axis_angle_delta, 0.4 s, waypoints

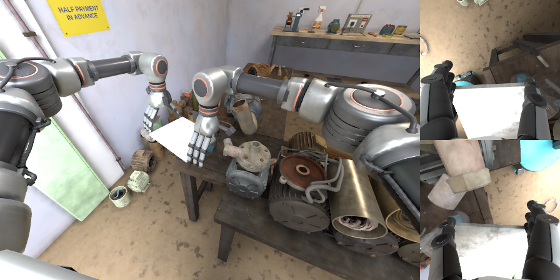R 536 119 183, -5 2 -100, -94 34 6, 126, tips 0 -75 145, 23 74 147, 0 74 147, -23 74 146. L 656 344 182, -4 3 -100, 80 -59 -5, 126, tips 0 76 145, 23 -74 147, 0 -74 147, -23 -74 146. Base. Camera 132 19 593, 73 16 -66, 22 -98 0

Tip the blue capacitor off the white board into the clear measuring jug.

right position: 0.1 0.3 0.7; rotation: 0.55 -0.41 0.73 0.8; thumb: 0.0 -0.3 -0.1; index: 0.0 0.0 0.0; middle: 0.0 0.0 0.0; ring: 0.0 0.0 0.1
left position: -0.2 -0.6 0.7; rotation: -0.45 0.17 -0.87 0.9; thumb: 0.0 0.2 -0.1; ring: 0.0 0.1 0.0
base: 0.0 0.0 0.0
